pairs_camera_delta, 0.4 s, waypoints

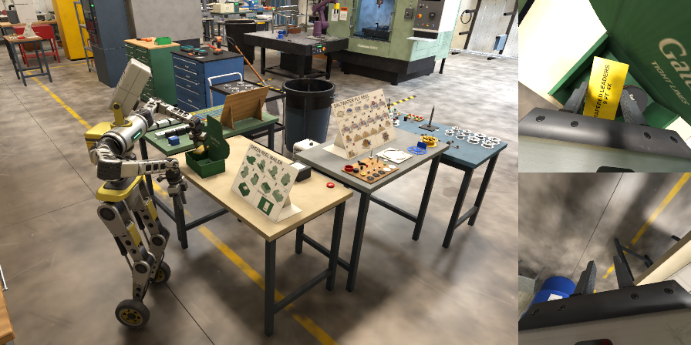R -358 148 1689, 17 87 45, 14 -48 87, 32. L -379 -160 2360, 10 73 67, 92 19 -34, 57. Base. Camera 1120, 0 -88 -48

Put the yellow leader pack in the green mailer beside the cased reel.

R: position x=+0 y=+0 z=+0 | L: position x=+1 y=+60 z=+35 grip=-4 | base forward=+0 left=+0 turn_left=+0.0
